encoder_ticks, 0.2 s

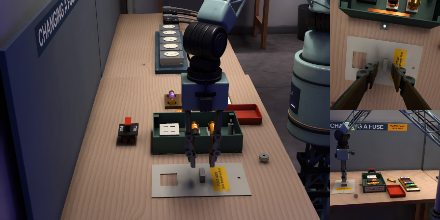R joints -51 48 85 0 47 -39, 591 690 74, 0 0 -100, -100 0 0, 41. Torso joints 227. Camera 703 1812 756, -1 -90 -43, -100 2 -2
1469,2591,3015,2047,2583,1604,41,227

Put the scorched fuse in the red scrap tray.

1479,2550,3042,2048,2600,1594,41,227
